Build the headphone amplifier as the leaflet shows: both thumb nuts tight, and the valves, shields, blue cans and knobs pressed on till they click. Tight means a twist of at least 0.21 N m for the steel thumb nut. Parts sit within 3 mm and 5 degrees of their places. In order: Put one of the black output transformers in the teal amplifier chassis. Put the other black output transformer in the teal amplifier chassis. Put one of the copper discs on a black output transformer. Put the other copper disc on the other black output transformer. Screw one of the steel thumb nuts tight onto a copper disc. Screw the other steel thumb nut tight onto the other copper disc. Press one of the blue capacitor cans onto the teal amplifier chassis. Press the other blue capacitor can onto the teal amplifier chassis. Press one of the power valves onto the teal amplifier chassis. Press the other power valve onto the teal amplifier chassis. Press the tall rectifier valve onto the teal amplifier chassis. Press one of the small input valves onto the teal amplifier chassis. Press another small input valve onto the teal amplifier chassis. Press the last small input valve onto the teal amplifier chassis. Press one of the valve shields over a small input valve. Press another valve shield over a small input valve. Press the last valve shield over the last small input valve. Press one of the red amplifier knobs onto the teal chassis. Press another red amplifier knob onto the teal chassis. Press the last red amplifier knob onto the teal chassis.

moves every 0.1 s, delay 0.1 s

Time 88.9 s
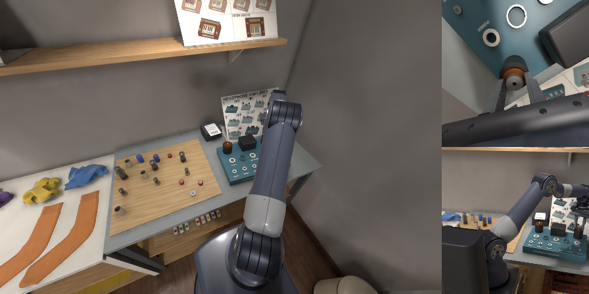C546 R570648419500600500400500502035e546565342

R500500499500497500500
R500500499500478500500
R500499499500459500500
R500499499500450500500
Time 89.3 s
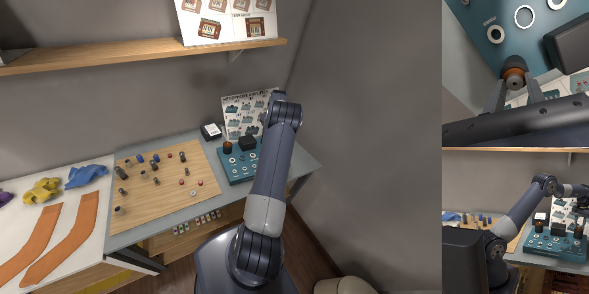C546 R570649419500600499404500471035e546566342

R500499499500448500500
R500499499500448500500
R500499499500449500500
R500499499501448500500
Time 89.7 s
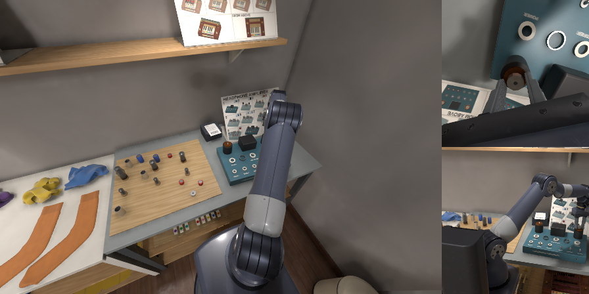C546 R570649419500600499453499412035e546566342

R500499499501448500500
R500499498500448500500
R500499499500449499500
R500499499500449500500
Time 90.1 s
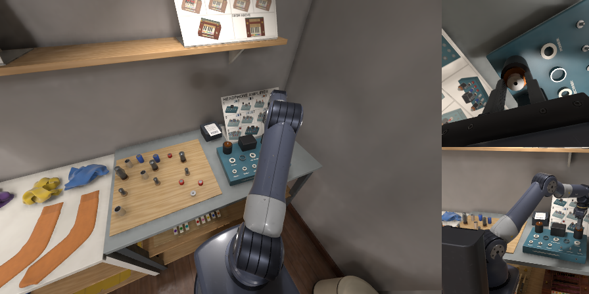C546 R570649419500600500520500402035e546565342

R499499499500448500500
R500500499500448500500
R500499499500449500500
R500499499500449500500
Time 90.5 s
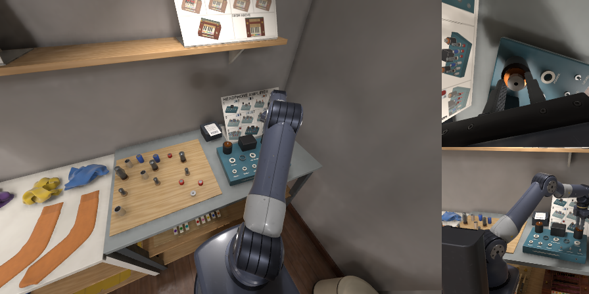C546 R570649419500600500588500453035e546566342

R500499499500448499500
R500499499500448499500
R500499499500448500500
R500499499500448500500
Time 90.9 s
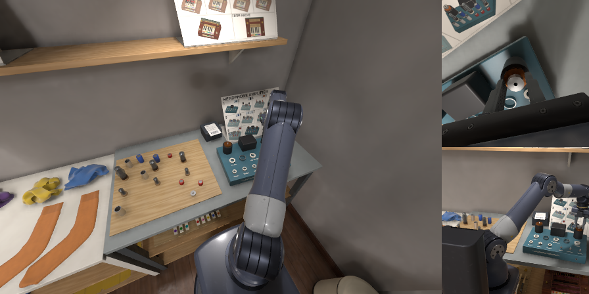C546 R570649419500600500596500530035e546565342

R500499499500449500500
R499499499500449500500
R500499499500448500500
R500500499500448500500
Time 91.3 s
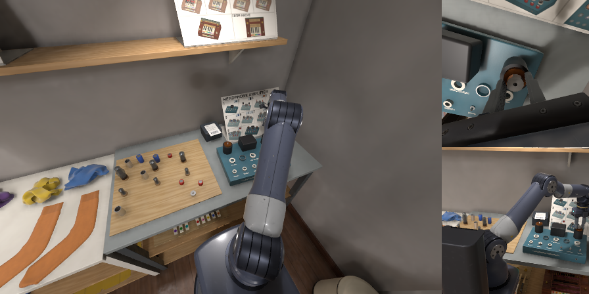C546 R570649420500600500547500588035e546566342

R500500499500452500500
R500499499500470500500
hold
hold
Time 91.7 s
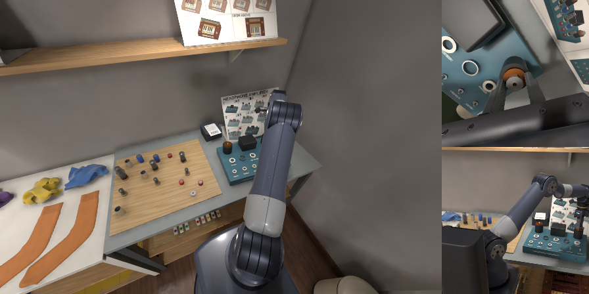C546 R570649420500600499503501600035e546566342

R500499499501500500479
hold
hold
R500499500500500499500
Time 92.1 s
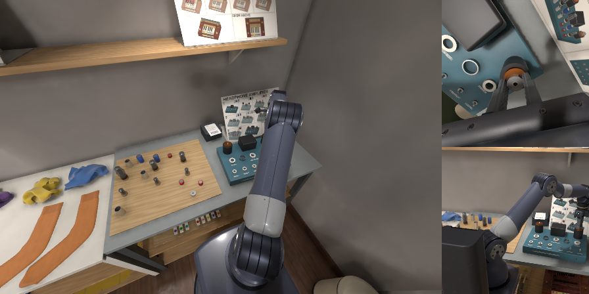C546 R570649419500600500502500600027e546565342

R500499500500504499500
R500499500500522500500
R500499500500541500500
R500499500500551500500
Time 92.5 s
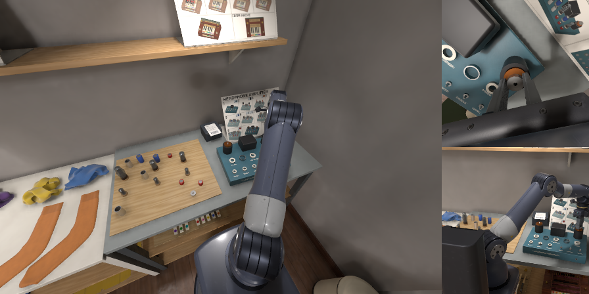C546 R570649419500600499524500597027e546566342

R500499500500553500500
R500499500501553500500
R500499500501552500500
R500499500501553500500
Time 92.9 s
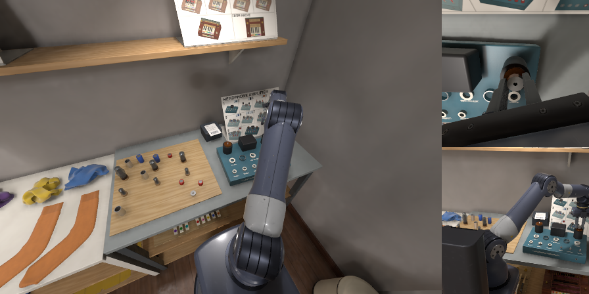C546 R570649419500600499590500543027e546566342

R499499500500552500500
R499499500500552500500
R499499500501552500500
R499499500501552500500
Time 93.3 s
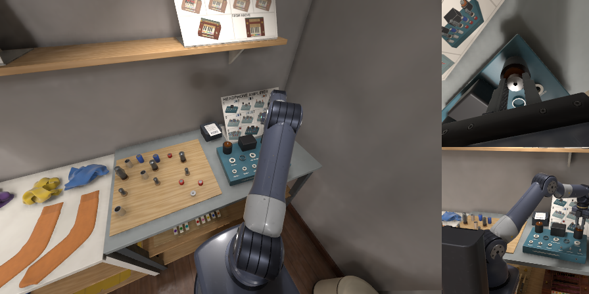C546 R570649419500600499594499466027e546566342

R499499500501552500500
R499499500501552500500
R499499500501552500500
R499499500501552500500
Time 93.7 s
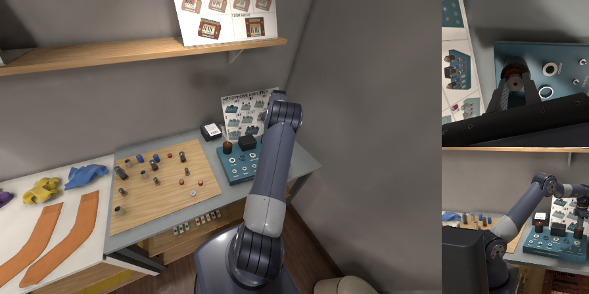C546 R570649419501600499542499409027e546566342

R499499500501550500500
R499499500501541500500
R499499500501532500500
R499499500501527500500
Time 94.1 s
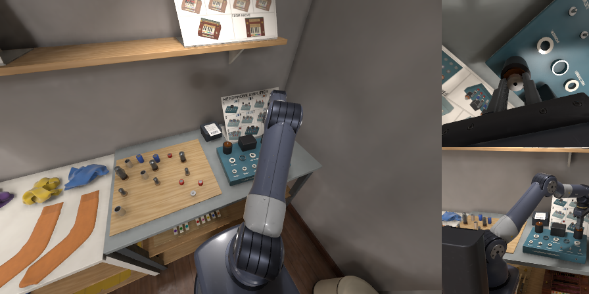C546 R570649419501600499480499402027e546566342

R499499500501526500500
R499499500501526500500
R499499500501526500500
R499499500501526500500
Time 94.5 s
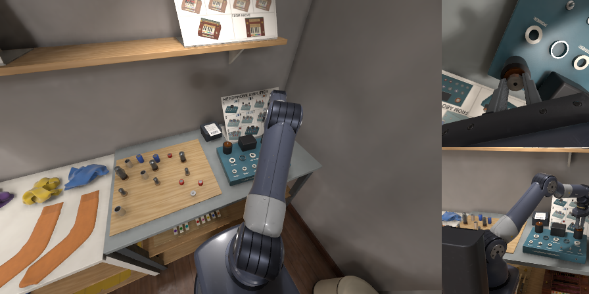C546 R570649419500600499444499417027e546566342

R499499500501525500500
R499499500501515500500
hold
hold
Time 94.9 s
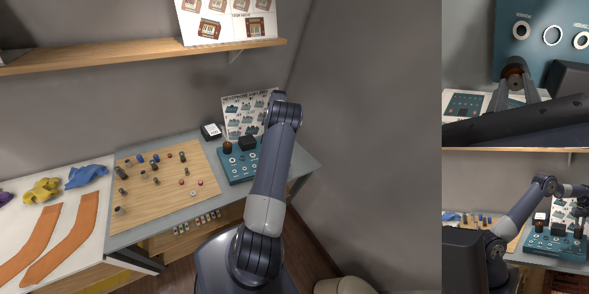C546 R570649419500600499426500433027e546566342

R499499500501507500500
R499499500501515500500
R499499500501517500500
R499499500501516500500
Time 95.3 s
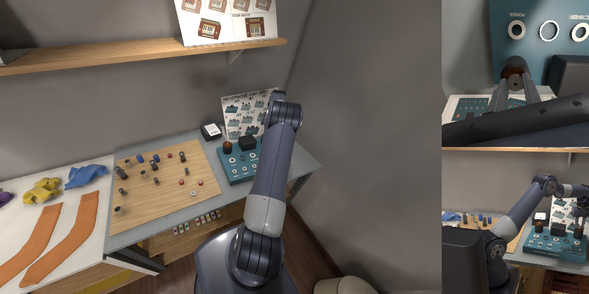C546 R570649419500600499417500444027e546566342

R499499500501510500500
R499499500500504500500
hold
hold
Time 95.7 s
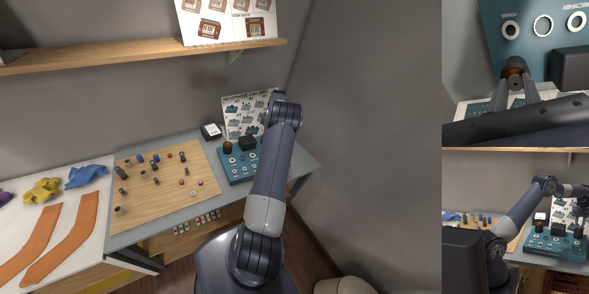C546 R570649419500600499411500454027e546566342

R499499500501508500500
R499499500501515500500
R499499500501511500500
hold
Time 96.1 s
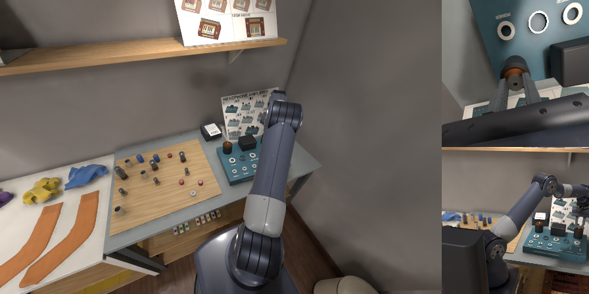C546 R570649419500600500406500466027e546565342

hold
R500499499500508500500
R500499499500514500500
R500499499500511500500
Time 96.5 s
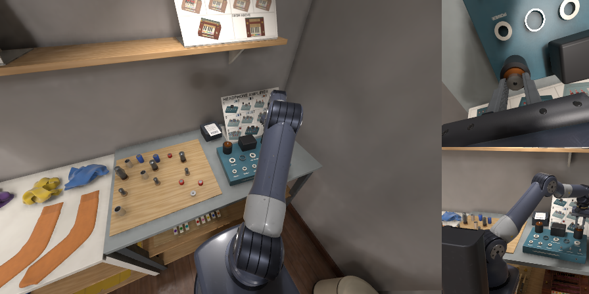C546 R570649419500600500403500476027e546566342

hold
hold
R500499499500512500500
R500499499500522500500
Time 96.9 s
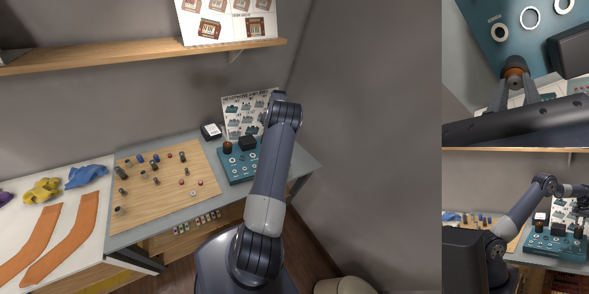C546 R570649419500600500402500481027e546566342

R499499499500516500500
hold
hold
R499499499500500500510
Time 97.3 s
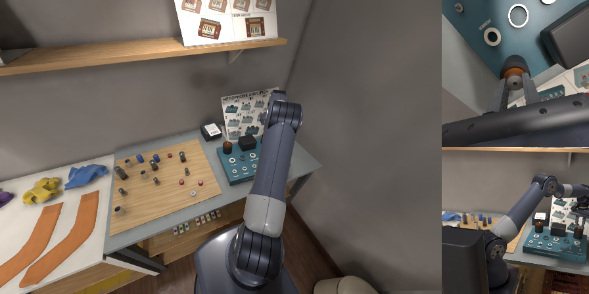C546 R570649420500600499400500500026e546566342

R500499499500500500509
hold
R500499498
R500499498500496500500
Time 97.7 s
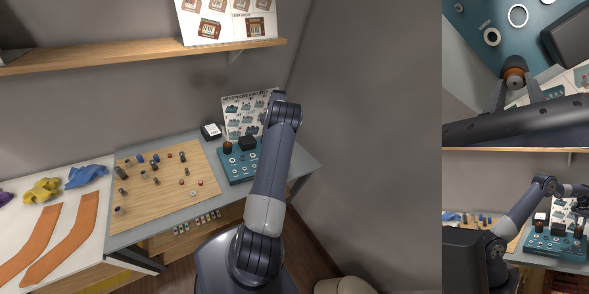C546 R570649420500600499400500500035e546566342

R500499499500477500500
R500499499500457500500
R500499499500448500500
R500499499500447500500
